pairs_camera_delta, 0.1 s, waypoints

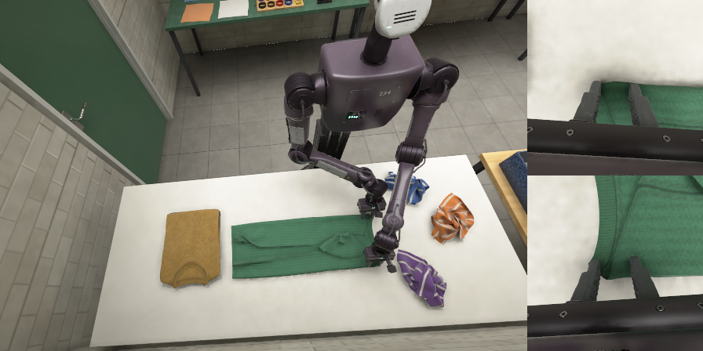R 498 196 1194, 10 67 73, -99 10 5, 36. L 487 390 1098, 10 69 72, -99 9 5, 33. Base. Camera 2014, -9 -45 -89

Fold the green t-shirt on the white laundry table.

R: position x=+0 y=+0 z=+0 rotation rx=-0.3 ry=-0.2 rz=+0.1 grip=-3 | L: position x=+1 y=+0 z=-1 | base forward=+0 left=+1 turn_left=+0.0
